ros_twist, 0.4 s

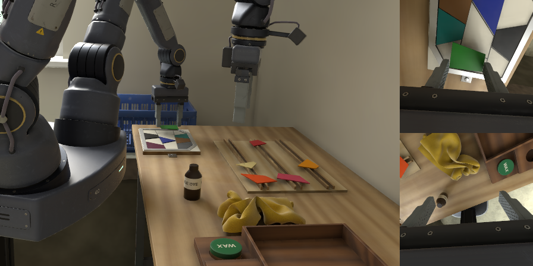R 445 -27 1046, 0 0 -100, 0 -100 0, 110. L 174 539 844, 0 0 -100, -88 -47 0, 58. Base. Camera 500 -892 1244, -15 95 -28, 98 17 7

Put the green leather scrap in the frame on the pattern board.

right_twist: {linear: {x: 0.000, y: 0.001, z: 0.000}, angular: {x: 0.00, y: 0.00, z: 0.00}}
right_gripper: {position: 0.110}
left_twist: {linear: {x: -0.029, y: 0.018, z: -0.033}, angular: {x: -0.01, y: 0.00, z: -0.10}}
left_gripper: {position: 0.055}
cmd_vel: {linear: {x: 0.000, y: 0.000}, angular: {z: 0.000}}
